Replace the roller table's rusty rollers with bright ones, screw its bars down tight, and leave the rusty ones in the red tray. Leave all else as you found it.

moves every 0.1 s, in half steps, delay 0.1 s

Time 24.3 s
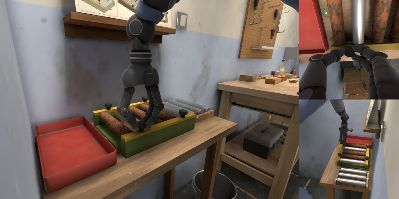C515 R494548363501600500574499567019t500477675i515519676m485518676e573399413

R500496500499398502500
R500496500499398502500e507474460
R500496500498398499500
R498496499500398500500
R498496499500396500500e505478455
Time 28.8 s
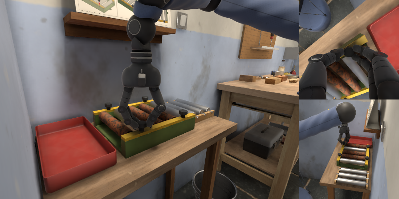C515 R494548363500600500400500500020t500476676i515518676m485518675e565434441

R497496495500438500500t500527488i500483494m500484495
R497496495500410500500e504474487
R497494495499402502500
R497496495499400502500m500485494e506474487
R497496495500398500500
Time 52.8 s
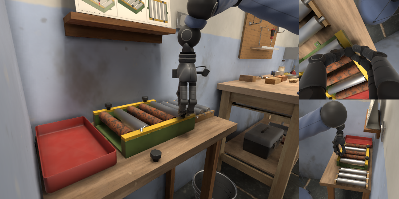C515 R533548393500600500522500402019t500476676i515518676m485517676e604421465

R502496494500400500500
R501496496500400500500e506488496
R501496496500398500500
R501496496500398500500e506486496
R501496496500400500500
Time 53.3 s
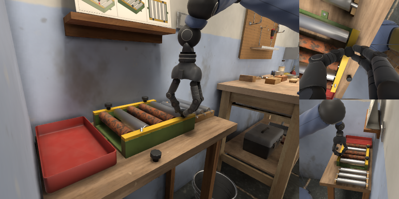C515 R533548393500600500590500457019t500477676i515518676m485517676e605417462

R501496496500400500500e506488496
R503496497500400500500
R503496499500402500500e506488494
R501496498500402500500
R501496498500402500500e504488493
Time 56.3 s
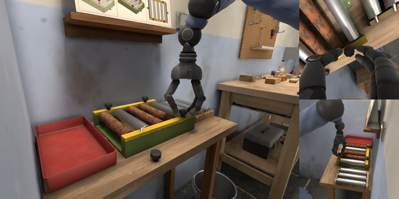C515 R533547393500600500599500486038t500469676i515529678m485529678e606416462

R501498496500596500500e499518510
R499498496500596500500
R499496496503596499500e496512507
R501498498503598499500
R499498497500598500500e499514508
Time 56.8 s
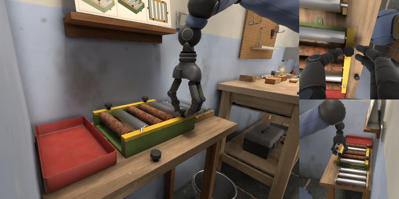C515 R533547393500600500551500414038t500469676i515529678m485529678e605420464

R501498498500596500500
R501498498500596500500
R499498497500596500500e499516510
R499498497502596501500
R499498496502596501500
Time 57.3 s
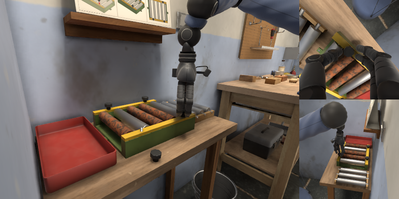C515 R533547393500600500465500406038t500469676i515529678m485529678e604423466

R501498496500596500500e499516508
R501498498500596500500
R501496498500596500500e501514509
R501498498500596500500
R500498500500596500500t500501500i500499500m500499500e501516509
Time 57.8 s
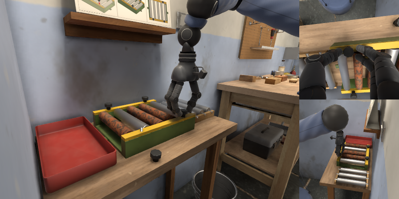C515 R533548393500600500403500477038t500469676i515529678m485529678e604426468

R501498498500572500500t500509500i500491500m500490500
R499498496500536500500t500511500i500489500m500488500
R501498496502512501500t500504500i500497500m500497500
R499498497t500505497i500499498m500499498
R497498497500500500500t500515493i500493496m500493496
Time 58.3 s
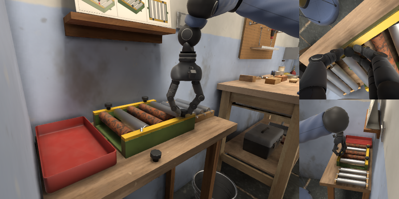C515 R533548393500600500400500503025t500474676i515521677m485521677e603427468

Rt500525488i500484493m500484493
R499496497500498500500t500525489
R497496497500470500500t500527489i500485495m500484495
R497496497500430500500t500526489e504492499
R497494497499406502500
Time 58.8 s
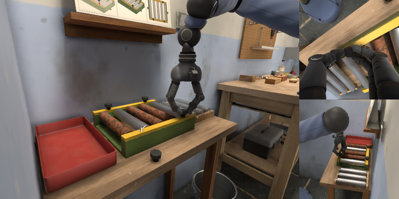C515 R533548393500600500404500471019t500476675i515518676m485518676e604427468

R497496495499402502500m500485494e506488496
R497496495500400500500
R497496495500398500500
R497496495500400500500e504490495
R499496496500400500500
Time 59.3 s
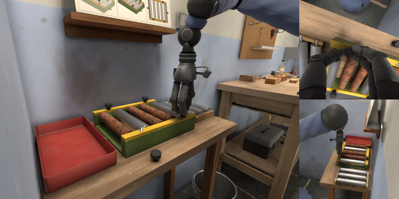C515 R533548393500600500463500407019t500476675i515518676m485517676e604424467

R500496494500400500500e503486492
R499496496500398500500
R500496494500398500500e503488492
R500496494500400500500
R500496494500400500500e504488495
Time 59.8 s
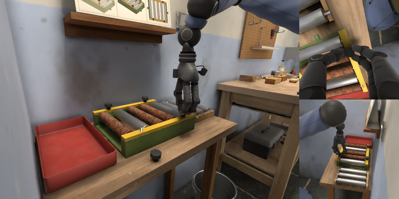C515 R533548393500600500550500413019t500476675i515518676m485518676e605420464

R499496496500398500500
R502496494500398500500e504486495
R502496494500400500500
R501496496500400500500e506488496
R501496496500400500500
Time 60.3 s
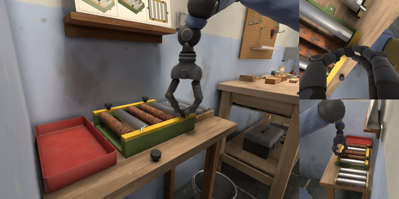C515 R533548393500600500597500477019t500477675i515518676m485518676e605416462

R501496496500398500500e506488494
R501496496500400500500
R503496497500400500500e506486494
R501496498498402499500
R501496498498402499500e506488496
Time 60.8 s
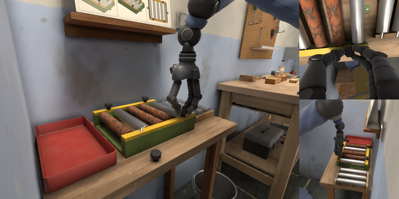C515 R533547393500600500577500563019t500477675i515518676m485518676e606413459

R501496498500402500500
R501496498499402502500e504488493
R500496500499402502500
R500496500500402500500e504488493
R498496499500402500500
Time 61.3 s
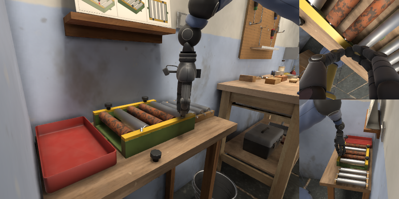C515 R533547393500600500489500599019t500477675i515518676m485518676e606409457

R498496499500402500500e503488491
R498496499500404500500t500521491i500486495m500486495
R498496499500438500500t500509497i500494498m500494498
R498496499500482500500t500499500i500501500m500501500
R498496499500532500500t500499500i500502500m500502500e502506507
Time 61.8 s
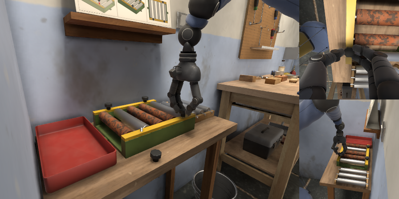C515 R533547393500600500440500580021t500475676i515518676m485519676e607406455

R499498497500574500500t500498499i500503500m500503500
R501498498500594500500t500498499i500504500m500504500e499516515
R501498498500598500500t500496500i500507501m500507501
R501496496502598501500t500495501i500507501m500507501e500516513
R501498496502598501500t500497501i500506501
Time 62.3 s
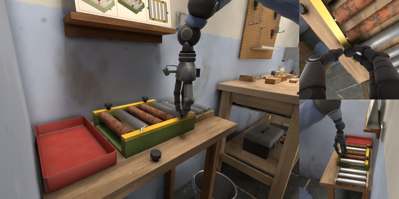C515 R533547393500600500523500597035t500469676i515526677m485527677e606409457

R501498496500596500500i500504501m500503501e500516513
R501498498500596500500m500502501
R501498498502596501500
R501498496502596501500e498518512
R501498496500596500500
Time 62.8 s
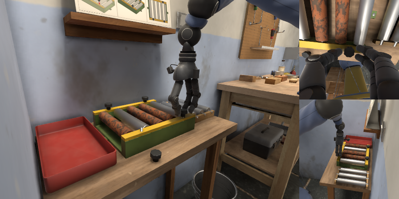C515 R533547394500600500586500551038t500469676i515529678m485529678e606413460

R501498496500596500500e501514511
R501498496500596500500
R501498496502596501500
R501498496500598500500e497516509
R501498496500598500500
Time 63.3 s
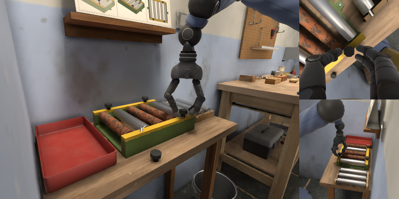C515 R533547393500600500590500457038t500469676i515529678m485529678e606417463

R501498498500596500500
R501498498500596500500e499518510
R499498497500596500500
R499498496501596498500e496512505
R499498496501596498500
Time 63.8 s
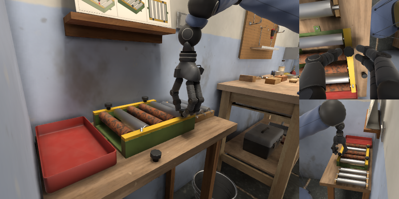C515 R533547393500600499532499405038t500469676i515529678m485529678e605420465

R499496497502596501500
R501498498502596501500e499516510
R501498498500596500500
R501498498500596500500e499514508
R499498497500598500500
